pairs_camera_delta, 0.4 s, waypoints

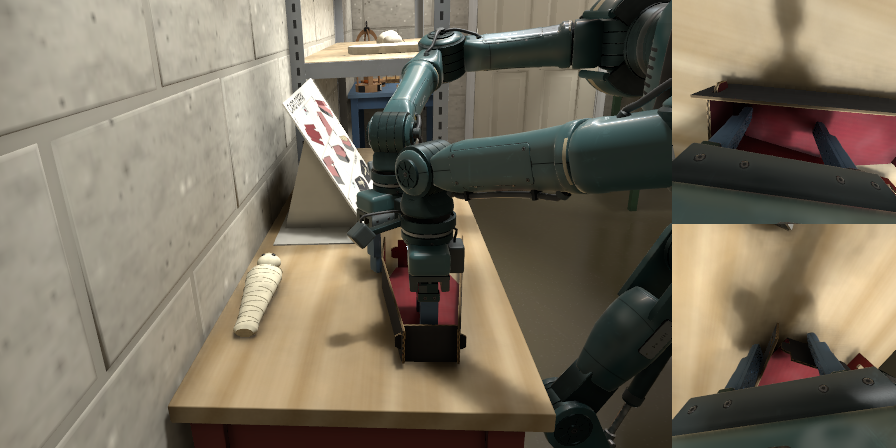R 97 57 879, 6 93 36, 87 -22 43, 63. L 119 129 708, 5 93 36, 9 -36 93, 85. Base. Camera 1192, -5 -93 -35

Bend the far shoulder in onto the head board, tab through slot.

R: position x=+19 y=-3 z=+6 rotation rx=+0.0 ry=+0.1 rz=-0.2 grip=-1 | L: position x=+1 y=+12 z=+6 rotation rx=+0.3 ry=+0.1 rz=-0.2 grip=-1 | base forward=+0 left=+0 turn_left=+0.0
